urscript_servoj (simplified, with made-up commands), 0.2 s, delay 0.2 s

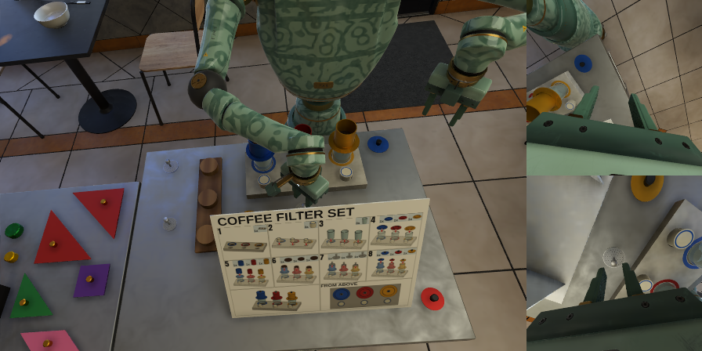R joints 77 14 -78 74 107 -112 -43, 527 -63 84, 0 0 -100, -68 -73 1, 30. L joints 89 65 -77 130 133 -119 73, 360 264 204, -1 -1 -100, 54 84 -1, 54. Torso joints 368. Base. Camera 912 -77 838, -51 -11 -85, -6 99 -9
right: servoj([1.3385, 0.2504, -1.3600, 1.2939, 1.8710, -1.9598, -0.7485])
right: rq_move(187)
left: servoj([1.5531, 1.1300, -1.3487, 2.2663, 2.3276, -2.0854, 1.2726])
left: rq_move(129)
set_torso([0.368])
set_base([0.000, 0.000, 0.0000])

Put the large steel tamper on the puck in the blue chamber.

right: servoj([1.3302, 0.2464, -1.3606, 1.2871, 1.8586, -1.9515, -0.7556])
left: servoj([1.5552, 1.1295, -1.3525, 2.2652, 2.3291, -2.0911, 1.2753])
